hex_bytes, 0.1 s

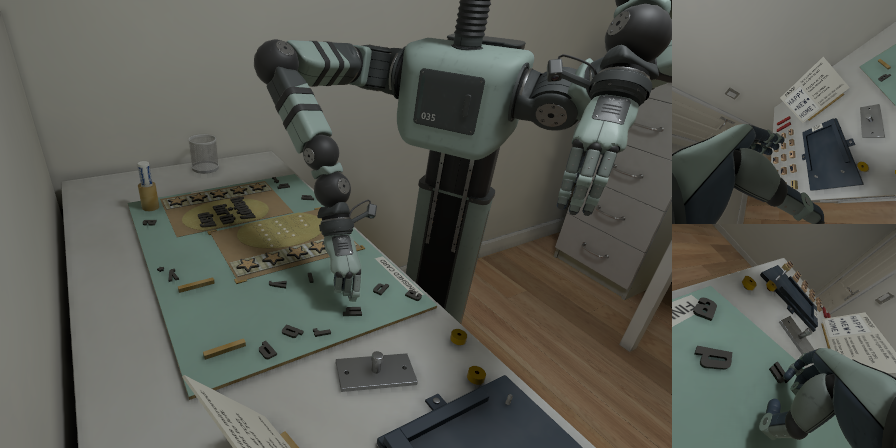R 48 553 686, 0 100 0, 25 0 -97, 19, tips 14 18 91, 14 61 92, 5 37 62, -8 34 55. L 316 238 523, 0 100 0, 52 0 85, 81, tips 13 10 103, 18 -89 104, 3 -89 105, -11 -90 102. Base. Camera 584, 2 50 86, 100 -5 0

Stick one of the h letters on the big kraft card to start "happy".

8178768077F67F587AC2E8008008008008008008008008008008008007FC800801800800800000800800800800800800800800800800800800800800800
